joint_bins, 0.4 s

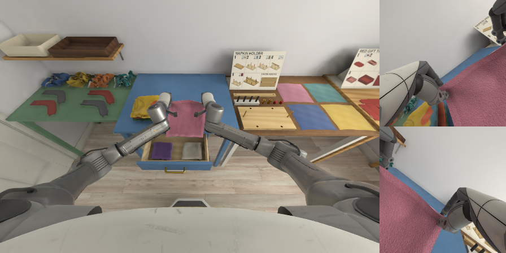R joints 35 29 -58 91 -20 -55 78, 733 -85 920, 50 4 -87, 86 8 50, 0, tips 17 42 133, 18 58 134, 7 48 68, -11 47 60. L joints 29 28 -47 92 -19 -50 68, 733 127 919, 50 -4 -87, -86 7 -50, 0, tips 17 -43 134, 17 -59 135, 7 -48 67, -11 -47 60. Torso joints 811. Base. Head 0 54. Camera 129 0 1500, 58 0 -81, 0 -100 0

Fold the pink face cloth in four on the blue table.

137 122 127 100 128 145 134 0 128 128 128 128 128 128 128 128 128 128 128 128 138 120 130 100 128 144 130 0 128 128 128 128 128 128 128 128 128 128 128 128 128 128 128 128 128 128
